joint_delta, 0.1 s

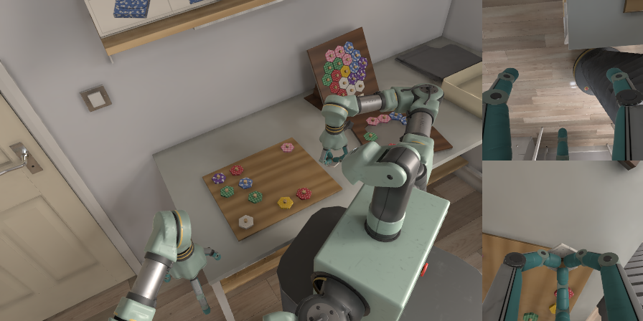R joints 79 84 -75 131 -126 114 51, 324 -395 862, 0 1 -100, -75 66 0, 7, tips 0 -12 132, 10 5 132, -11 6 132. L joints 96 56 -75 127 -122 131 -64, 375 252 959, 0 0 -100, 0 -100 0, 142, tips 0 82 147, 71 -41 147, -71 -41 147. Torso joints 263. Base. Camera -57 435 1781, 51 -50 -70, -78 -61 -14

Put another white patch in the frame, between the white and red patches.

R479637495484532450376493t500506495i490495492m509495493 L500500499499499500500500 B500500500
